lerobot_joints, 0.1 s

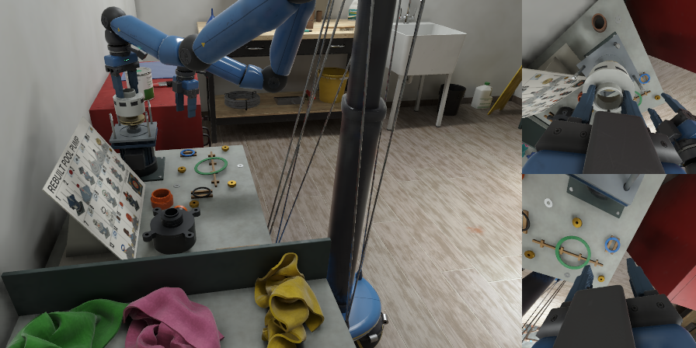R joints -5 8 106 1 -110 -46, 490 -175 193, 8 2 -100, 78 -63 5, 63. L joints -25 50 56 0 -107 -3, 640 -44 301, 0 0 -100, -46 -89 1, 49. Torso joints 768. Base. Camera 49 1148 724, 10 -86 -50, -99 -12 1
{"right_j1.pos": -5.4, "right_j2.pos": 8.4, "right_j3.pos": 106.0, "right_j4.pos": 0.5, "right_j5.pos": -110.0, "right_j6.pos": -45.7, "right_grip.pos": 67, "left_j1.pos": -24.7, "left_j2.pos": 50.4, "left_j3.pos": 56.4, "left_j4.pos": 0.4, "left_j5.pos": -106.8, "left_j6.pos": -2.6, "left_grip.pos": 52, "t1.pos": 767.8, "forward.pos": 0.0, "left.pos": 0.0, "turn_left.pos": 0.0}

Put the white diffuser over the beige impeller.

{"right_j1.pos": -5.4, "right_j2.pos": 8.4, "right_j3.pos": 106.0, "right_j4.pos": 0.5, "right_j5.pos": -110.0, "right_j6.pos": -45.7, "right_grip.pos": 67, "left_j1.pos": -24.8, "left_j2.pos": 50.1, "left_j3.pos": 54.6, "left_j4.pos": 0.4, "left_j5.pos": -104.8, "left_j6.pos": -2.5, "left_grip.pos": 43, "t1.pos": 767.8, "forward.pos": 0.1, "left.pos": 0.0, "turn_left.pos": 0.0}
